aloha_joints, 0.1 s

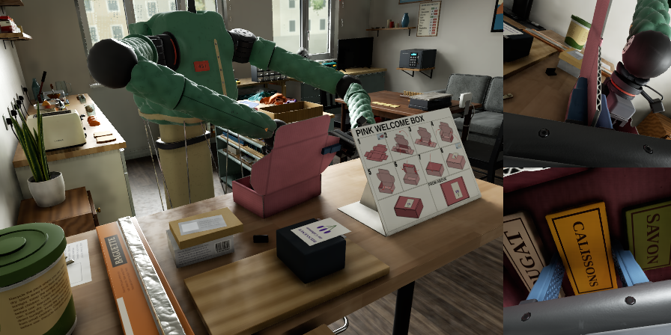R joints 94 39 -122 112 80 -61 82, 673 -144 19, 0 0 -100, 11 99 0, 57. L joints 63 37 -82 91 -13 43 -89, 780 -42 169, -11 -99 0, -97 10 24, 2. Torso joints 845. Base. Camera 1420 -914 526, -70 62 -36, 68 73 -5
[1.094, 0.654, -1.436, 1.592, -0.225, 0.748, -1.556, 0.02, 1.633, 0.674, -2.128, 1.956, 1.397, -1.073, 1.423, 0.52, 0.845, 0.000, 0.000, 0.000]

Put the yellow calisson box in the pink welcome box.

[1.097, 0.655, -1.437, 1.593, -0.219, 0.750, -1.557, 0.00, 1.657, 0.673, -2.136, 1.965, 1.416, -1.072, 1.422, 0.57, 0.842, 0.000, 0.000, 0.000]
